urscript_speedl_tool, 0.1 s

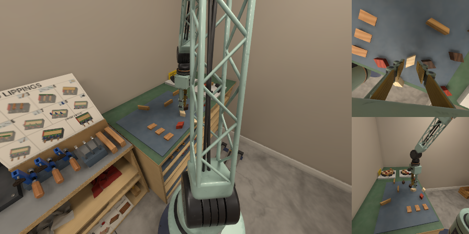R 49 500 704, 0 100 1, 36 -1 93, 47. Base. Head -52 41. Camera 601, 0 66 75, 100 0 0

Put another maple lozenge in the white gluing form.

speedl(in_tool([0.000, 0.001, 0.060, 0.00, 0.00, 0.00]), a=5)
rq_move(186)
set_base([0.000, 0.000, 0.00])
set_head([0.00, 0.00])
